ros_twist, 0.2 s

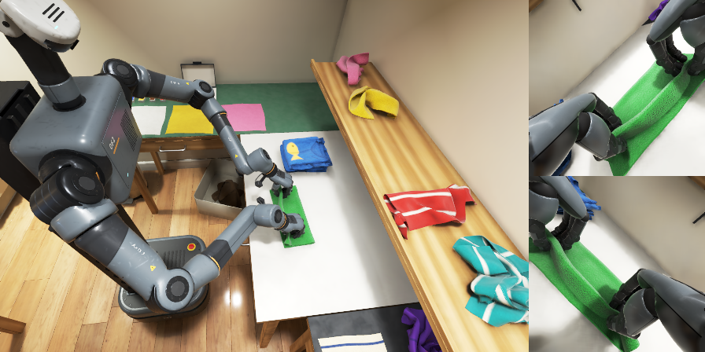R 621 -128 826, 0 0 -100, 98 20 0, 9, tips 17 30 123, 24 55 125, 6 56 125, -13 57 121. L 621 44 826, 0 0 -100, -98 18 0, 7, tips 17 -32 124, 24 -56 125, 6 -53 125, -13 -57 121. Base. Camera 413 -574 1721, 13 63 -77, 99 -14 5

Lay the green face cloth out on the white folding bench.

right_twist: {linear: {x: 0.000, y: 0.000, z: 0.000}, angular: {x: 0.00, y: 0.00, z: 0.00}}
right_gripper: {position: 0.000}
right_thumb: {thumb_x: 0.001, thumb_y: 0.014, thumb_z: 0.000}
right_index: {index_x: 0.001, index_y: -0.018, index_z: -0.003}
right_middle: {middle_x: 0.000, middle_y: -0.015, middle_z: 0.000}
right_ring: {ring_x: 0.001, ring_y: -0.020, ring_z: 0.000}
left_twist: {linear: {x: 0.000, y: 0.000, z: 0.000}, angular: {x: 0.00, y: 0.00, z: 0.00}}
left_gripper: {position: 0.000}
left_thumb: {thumb_x: 0.000, thumb_y: -0.015, thumb_z: 0.001}
left_index: {index_x: -0.001, index_y: 0.017, index_z: 0.001}
left_middle: {middle_x: 0.000, middle_y: 0.013, middle_z: 0.001}
left_ring: {ring_x: 0.001, ring_y: 0.015, ring_z: 0.000}
cmd_vel: {linear: {x: 0.000, y: 0.000}, angular: {z: 0.00}}
